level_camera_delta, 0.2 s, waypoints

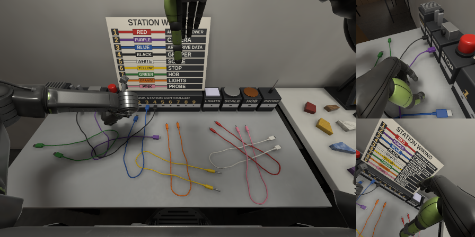R 0 144 327, 0 100 0, 0 0 100, 96, tips 15 -12 123, 21 106 124, 4 106 125, -13 107 122, -28 104 102. L -279 504 416, -4 90 43, 99 -1 12, 16, tips 15 -25 124, 15 -69 125, 6 -43 74, -10 -40 65, -21 -39 59. Base. Head 0 51. Camera 1408, 0 78 62, 100 0 0

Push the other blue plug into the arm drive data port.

R500500500500500500500 L542523514500519500499t500500500i500500500m500500500r500500500l500500500
